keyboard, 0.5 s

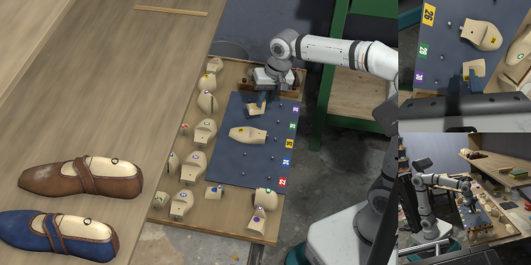R 198 1202 1360, -18 98 5, -96 -17 -20, 17. Base. Camera 1293, 0 70 72, 100 0 0

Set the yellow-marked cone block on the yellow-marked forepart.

> d8 f9 s76 k4 e21 l9 x17
